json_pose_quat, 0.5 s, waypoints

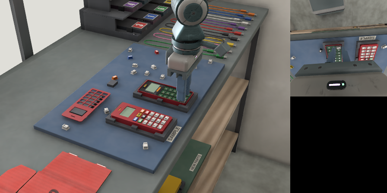R 496 92 55, 0 0 -100, 6 100 0, 19. Camera 302 816 556, 31 -76 -57, -92 -38 0
{"arm": {"position": [0.496, 0.092, 0.055], "rotation": [0.002, -0.031, -1.000, 0.000], "gripper": 0.019}}

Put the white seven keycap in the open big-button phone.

{"arm": {"position": [0.569, 0.041, 0.069], "rotation": [0.002, 0.292, -0.957, 0.001]}}
